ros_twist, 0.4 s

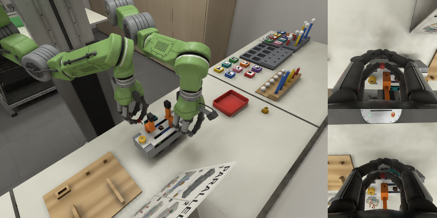R 423 4 105, 1 0 -100, -1 100 0, 0, tips 18 -5 147, 18 8 146, -18 12 147, -18 -12 147. L 597 99 102, -1 0 -100, 1 -100 0, 0, tips 18 7 146, 18 -6 146, -18 -12 147, -18 12 147. Base. Camera 857 -203 582, -56 45 -69, 66 75 -6

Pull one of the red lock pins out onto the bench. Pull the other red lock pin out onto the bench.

right_twist: {linear: {x: -0.106, y: -0.024, z: -0.126}, angular: {x: 0.00, y: 0.00, z: -0.02}}
right_gripper: {position: 0.000}
right_thumb: {thumb_x: 0.000, thumb_y: -0.002, thumb_z: -0.002}
right_index: {index_x: 0.000, index_y: 0.000, index_z: 0.000}
right_middle: {middle_x: 0.000, middle_y: 0.000, middle_z: 0.000}
right_ring: {ring_x: 0.000, ring_y: 0.000, ring_z: 0.000}
left_twist: {linear: {x: -0.025, y: 0.207, z: -0.007}, angular: {x: 0.00, y: -0.02, z: -0.02}}
left_gripper: {position: 0.000}
left_thumb: {thumb_x: 0.000, thumb_y: 0.000, thumb_z: 0.000}
left_index: {index_x: 0.000, index_y: 0.000, index_z: 0.000}
left_middle: {middle_x: 0.000, middle_y: 0.000, middle_z: 0.000}
left_ring: {ring_x: 0.000, ring_y: 0.000, ring_z: 0.000}
cmd_vel: {linear: {x: 0.000, y: 0.000}, angular: {z: 0.000}}
